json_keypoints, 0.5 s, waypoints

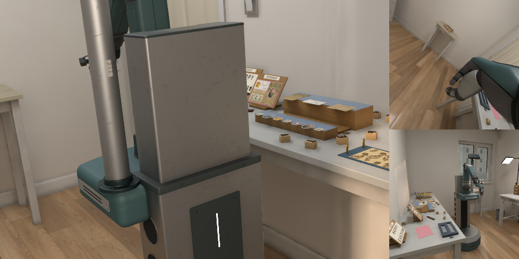R 520 -39 985, 19 -1 -98, 97 -13 19, 2, tips 16 33 123, 16 56 123, 6 44 73. Base. Camera -936 533 1283, 81 -52 -28, -55 -83 -8
{"arm": {"points": [497.5, -37.9, 1102.3, 510.0, -37.6, 982.5, 531.0, -40.5, 986.6], "thumb": [15.8, 33.3, 122.8], "index": [16.3, 56.1, 123.4], "middle": [6.4, 43.6, 73.5]}, "base": [0.0, 0.0, 0.000]}

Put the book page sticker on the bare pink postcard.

{"arm": {"points": [472.7, -213.7, 1084.0, 492.5, -224.3, 965.4, 514.6, -236.8, 973.2], "thumb": [15.2, 30.6, 124.0], "index": [14.9, 61.7, 124.9], "middle": [5.9, 43.7, 73.3]}, "base": [-0.2, 0.0, 0.000]}
